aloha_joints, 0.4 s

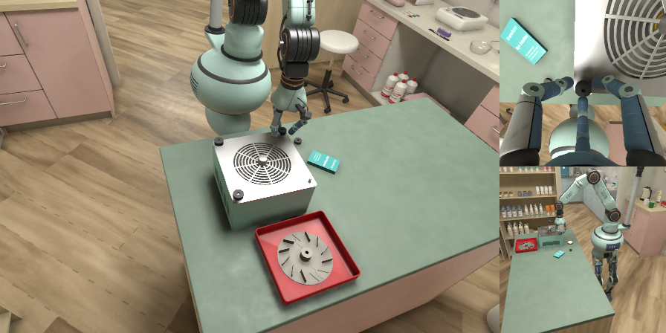R joints 97 29 107 6 44 106, -61 -477 1004, 0 0 -100, -89 46 0, 33, tips 0 -25 146, 21 13 146, -21 12 147. Torso joints 318. Base. Camera -414 -1051 1560, 28 62 -74, 94 -34 7
[1.694, 0.503, 1.876, 0.104, 0.773, 1.856, 0.23, 0.000, -0.025, 0.146, 0.021, 0.013, 0.146, -0.021, 0.012, 0.147, 0.318, 0.000, 0.000, 0.000]

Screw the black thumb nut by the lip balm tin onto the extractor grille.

[1.694, 0.502, 1.878, 0.106, 0.770, 0.942, 0.23, 0.000, -0.024, 0.146, 0.021, 0.013, 0.147, -0.021, 0.012, 0.147, 0.318, 0.000, 0.000, 0.000]
